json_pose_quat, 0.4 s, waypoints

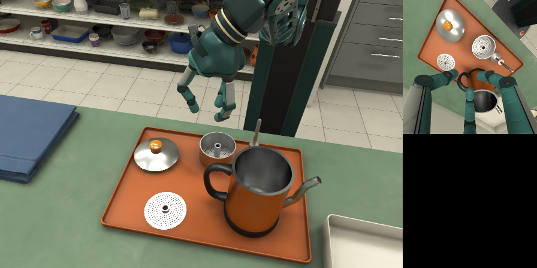R 491 -49 238, 3 0 -100, -41 91 -1, 39, tips 0 -35 153, 21 12 153, -21 12 153. Camera 903 120 605, -64 -30 -71, -45 89 3
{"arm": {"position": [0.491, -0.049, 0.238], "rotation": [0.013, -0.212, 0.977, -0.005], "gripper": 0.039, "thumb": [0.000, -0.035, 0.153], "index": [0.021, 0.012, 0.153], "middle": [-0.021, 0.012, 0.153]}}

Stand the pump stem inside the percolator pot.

{"arm": {"position": [0.420, 0.007, 0.220], "rotation": [0.007, -0.453, 0.892, 0.005], "gripper": 0.016, "thumb": [0.000, -0.019, 0.149], "index": [0.006, 0.004, 0.147], "middle": [-0.007, 0.004, 0.147]}}
